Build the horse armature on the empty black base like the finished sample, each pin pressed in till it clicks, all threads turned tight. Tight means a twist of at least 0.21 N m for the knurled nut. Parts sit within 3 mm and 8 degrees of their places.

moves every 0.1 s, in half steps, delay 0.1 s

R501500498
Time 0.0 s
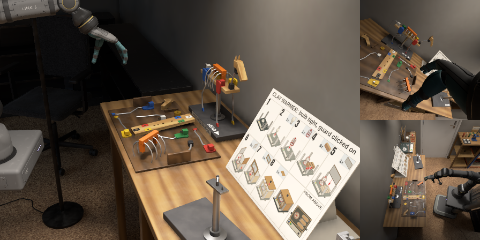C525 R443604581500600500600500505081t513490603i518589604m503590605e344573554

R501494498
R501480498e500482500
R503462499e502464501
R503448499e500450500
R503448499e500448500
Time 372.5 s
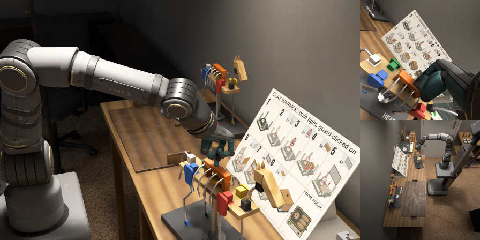C525 R524625458500600500587499550000t517537568i515536603m505537563e426564446

R506538502
R502534501
R494520498i498511504
R504502499500500500500
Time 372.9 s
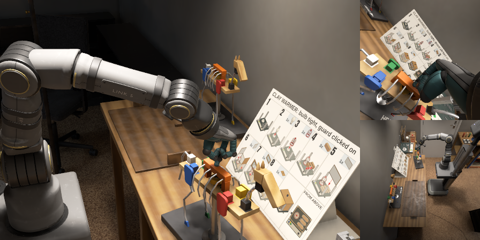C525 R525626459501600501587499549000t517536568i516531601m505537563e427565445

Ri498512504
Ri498513504
hold
Ri498513504
hold
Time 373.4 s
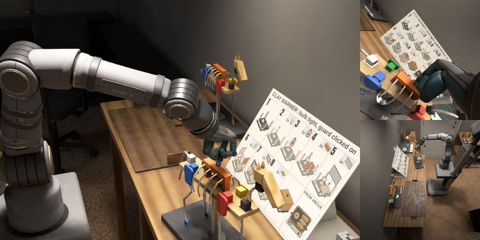C525 R525625459501600501587499549000t517536568i515536603m505537563e427565445

R500500500i497513504
R496494499499500502500
R492488497i497513503
R491484497497498501500i499504501
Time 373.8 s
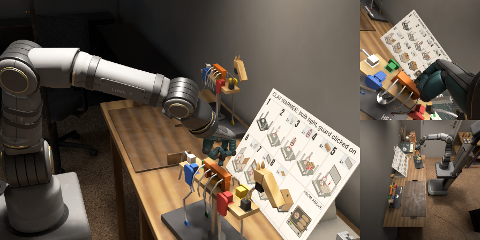C525 R524625459501600500587499549000t518537568i514546606m505537563e426564446

R493484495i501496499
Ri501494498
hold
R500500500
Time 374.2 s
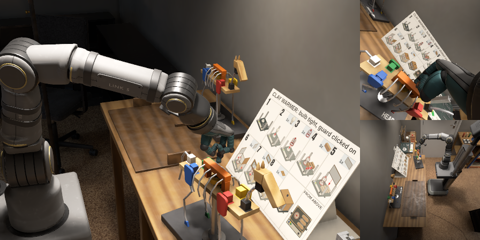C525 R523622458500600499586500550000t518537568i514542605m505537563e425564448

Ri500499500
hold
R501498498
R505488493
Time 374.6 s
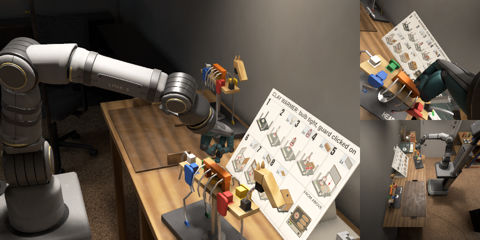C525 R523622458500600499586500550000t518537568i514541605m505537563e425564448

R510474484
R520450469
R530428453
R541420434502502501500
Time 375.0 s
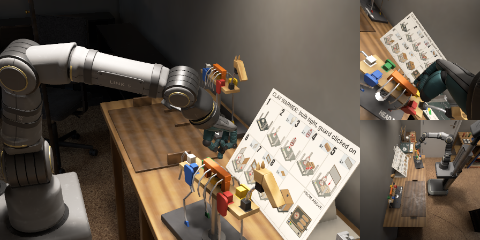C525 R525617455500600499586500550000t518537568i514540605m505537563e426564447

R548424421
R554434409
R557444406
R557468408
